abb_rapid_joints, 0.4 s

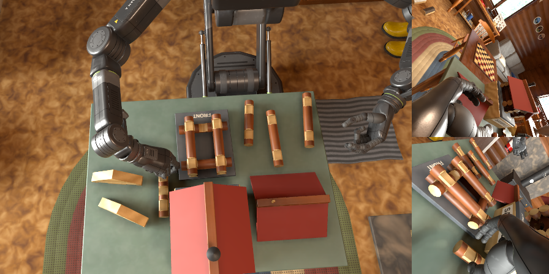R joints 62 48 -46 65 98 -81 -87, 565 -333 843, 21 0 -98, 1 100 0, 42, tips 15 18 124, 24 75 125, 7 75 125, -10 40 66, -21 39 59. L joints 43 63 -44 103 115 -23 58, 544 194 983, 13 -99 -3, -93 -13 34, 42, tips 15 -18 124, 24 -75 125, 7 -76 126, -10 -40 66, -21 -39 59. Torso joints 244. Base. Camera 854 -219 1850, -36 3 -93, 7 100 0
T_ROB_R: MoveAbsJ [62.5,48.1,-45.8,65.2,98.4,-81.4,-86.6], vmax, fine, tool0;
T_ROB_R: g_MoveTo 42.4;
T_ROB_R: Set_thumb [14.7,17.7,124.0];
T_ROB_R: Set_index [23.6,74.9,125.2];
T_ROB_R: Set_middle [6.5,75.3,125.0];
T_ROB_R: Set_ring [-9.6,40.0,65.6];
T_ROB_R: Set_little [-21.2,39.0,59.2];
T_ROB_L: MoveAbsJ [43.3,63.4,-43.7,103.2,115.3,-22.8,58.0], vmax, fine, tool0;
T_ROB_L: g_MoveTo 41.8;
T_ROB_L: Set_thumb [14.8,-18.4,124.2];
T_ROB_L: Set_index [24.1,-74.9,125.3];
T_ROB_L: Set_middle [6.6,-75.5,125.5];
T_ROB_L: Set_ring [-9.8,-40.3,66.2];
T_ROB_L: Set_little [-21.2,-39.1,59.4];
Set_torso [243.7];
Set_base [0.0,0.0,0.0];

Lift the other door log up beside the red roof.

T_ROB_R: MoveAbsJ [60.7,45.6,-46.0,60.7,97.4,-79.5,-90.6], vmax, fine, tool0;
T_ROB_R: g_MoveTo 42.1;
T_ROB_R: Set_thumb [14.8,17.0,124.0];
T_ROB_R: Set_index [23.6,74.7,125.1];
T_ROB_R: Set_middle [6.5,75.0,125.1];
T_ROB_R: Set_ring [-9.7,40.0,65.7];
T_ROB_R: Set_little [-21.3,38.9,58.9];
T_ROB_L: g_MoveTo 42.0;
T_ROB_L: Set_thumb [14.5,-17.8,124.3];
T_ROB_L: Set_index [24.0,-75.5,125.2];
T_ROB_L: Set_middle [6.5,-76.1,125.5];
T_ROB_L: Set_ring [-9.9,-40.2,65.8];
T_ROB_L: Set_little [-21.4,-39.5,59.1];
